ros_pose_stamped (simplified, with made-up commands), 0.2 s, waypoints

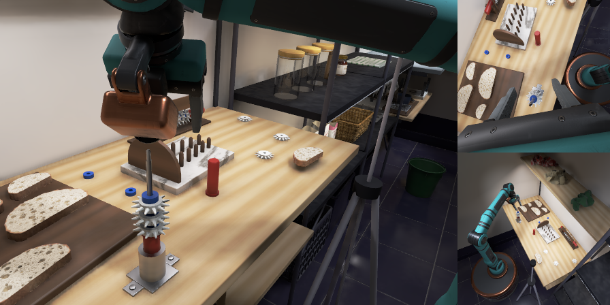R 544 153 257, 15 -44 -88, -95 -32 0, 72. Base. Camera 287 556 430, 34 -84 -42, -92 -40 6
pose: {position: {x: 0.5440, y: 0.1528, z: 0.2574}, orientation: {x: 0.789, y: -0.565, z: 0.196, w: 0.141}}
gripper: {position: 0.0718}
base: {forward: 0.0000, left: 0.0000, turn_left: 0.000}

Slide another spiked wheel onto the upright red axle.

pose: {position: {x: 0.5419, y: 0.0836, z: 0.2445}, orientation: {x: 0.793, y: -0.558, z: 0.201, w: 0.138}}
base: {forward: -0.0002, left: 0.0002, turn_left: 0.000}
